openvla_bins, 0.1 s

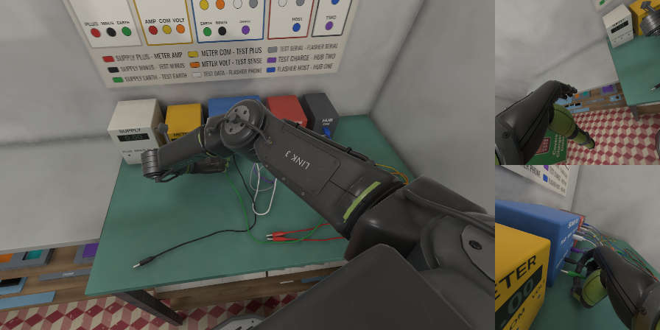R -77 -15 736, 29 17 94, 92 -31 -22, 0, tips 18 36 106, 21 56 108, 7 45 63, -10 43 56, -22 42 51. L -435 179 263, 0 65 76, 49 66 -57, 96, tips 15 12 123, 21 -106 124, 4 -106 125, -13 -107 122, -28 -104 102. Base. Head -29 49. Camera 575, 0 -65 -76

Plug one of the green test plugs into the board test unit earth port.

128 128 128 127 129 129 0 128 128 128 128 128 128 128 128 128 128 128 128 128 128 128 128 128 128 128 128 128 255 128 128 128 128 128 128 128 128 128 128 128 128 128 128 128 128 128 128 128 128
